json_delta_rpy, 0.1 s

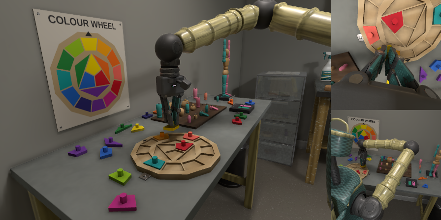R 577 206 86, 0 -1 -100, 19 98 -1, 8. Base. Camera 62 570 297, 80 -53 -27, -56 -83 -4

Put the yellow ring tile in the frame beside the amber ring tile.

{"arm": {"position": {"x": 4.0, "y": 18.2, "z": -0.2}, "rotation": {"roll": 0.0, "pitch": -0.1, "yaw": 0.4}, "grip": 0.00}}
